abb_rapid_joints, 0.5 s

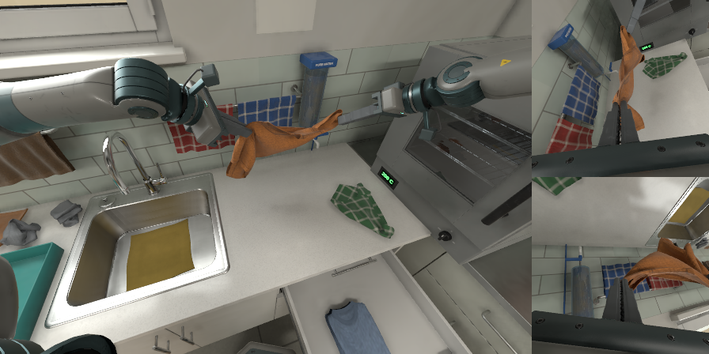R joints 133 38 -145 106 -20 12 -23, 710 -138 1316, 47 64 -62, -58 74 33, 2. L joints 95 54 -79 135 64 -65 25, 593 131 1331, 63 -44 -64, -75 -55 -36, 3. Torso joints 900. Base. Head 8 45. Camera 140 13 1628, 70 10 -71, 14 -99 0
T_ROB_R: MoveAbsJ [132.5,38.4,-144.8,105.7,-20.3,11.7,-22.6], vmax, fine, tool0;
T_ROB_R: g_MoveTo 2.4;
T_ROB_L: MoveAbsJ [94.8,54.2,-79.4,135.3,63.6,-64.6,25.1], vmax, fine, tool0;
T_ROB_L: g_MoveTo 3.4;
Set_torso [900.4];
Set_base [0.0,0.0,0.0];
Set_head [8.0,44.9];

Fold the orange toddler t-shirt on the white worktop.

T_ROB_R: MoveAbsJ [132.5,38.7,-145.0,106.1,-20.4,11.7,-22.7], vmax, fine, tool0;
T_ROB_R: g_MoveTo 5.3;
T_ROB_L: MoveAbsJ [94.7,54.0,-79.6,135.5,63.3,-64.8,25.7], vmax, fine, tool0;
T_ROB_L: g_MoveTo 4.9;
Set_base [-0.7,-0.5,0.0];
